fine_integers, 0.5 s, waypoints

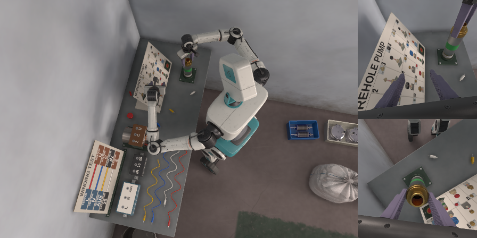R 513 -128 212, 0 0 -100, 20 98 0, 59. L 549 130 233, 40 -49 -78, -77 -63 0, 70. Base. Camera -99 541 1912, 22 -18 -96, -75 -66 -4
51317,-12781,21201,-3117,-31260,-24,5923,54876,12973,23350,24559,-11627,8727,6995,0,0,0

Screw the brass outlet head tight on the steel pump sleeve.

51321,-12799,21207,-10191,-29720,-24,5421,54883,12951,23372,24560,-11619,8722,6994,-13,0,0
